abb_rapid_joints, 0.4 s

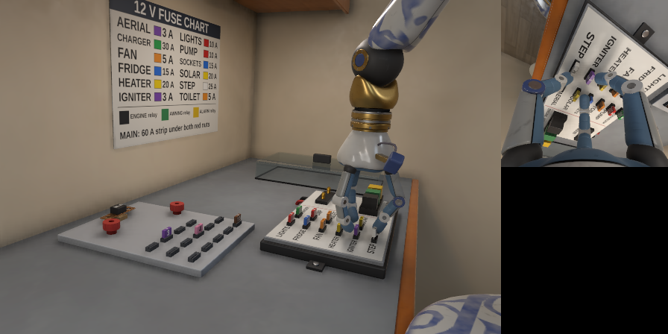R joints 23 11 0 130 -1 39 -38, 364 -132 49, 0 -1 -100, 97 26 0, 39, tips 0 -28 148, 23 13 147, -23 14 147. Torso joints 503. Base. Camera 145 434 254, 61 -76 -21, -77 -63 5
MoveAbsJ [23.4,10.5,0.3,130.1,-0.9,39.3,-37.5], vmax, fine, tool0;
g_MoveTo 38.5;
Set_thumb [0.0,-28.5,147.7];
Set_index [23.0,13.1,146.8];
Set_middle [-23.3,13.5,146.8];
Set_torso [503.0];
Set_base [0.0,0.0,0.0];

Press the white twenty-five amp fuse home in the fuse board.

MoveAbsJ [22.8,10.3,0.5,130.9,-0.8,38.6,-36.5], vmax, fine, tool0;
g_MoveTo 39.9;
Set_thumb [0.0,-29.6,147.8];
Set_index [23.3,13.2,146.9];
Set_middle [-23.6,13.3,147.0];
Set_base [0.1,-0.4,-0.1];
